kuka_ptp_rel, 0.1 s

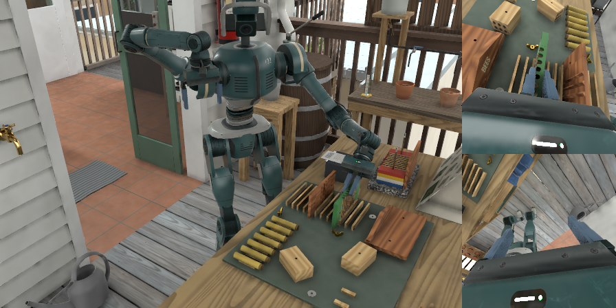R joints -10 128 33 112 -49 92 -143, 351 -300 400, 0 0 -100, 0 -100 0, 110. L joints 46 20 -29 64 -109 62 -49, 652 120 105, 42 -67 -62, -85 -53 0, 15. Torso joints 439. Base. Camera 1640 -691 920, -82 31 -47, 37 93 -3

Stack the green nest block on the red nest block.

R: PTP_REL {A1 0.08, A2 -0.04, A3 -0.01, A4 0.05, A5 0.00, A6 0.03, A7 0.03}
L: PTP_REL {A1 0.76, A2 0.57, A3 -0.12, A4 1.52, A5 -0.12, A6 1.05, A7 1.80}
L: GRIP(0.0)
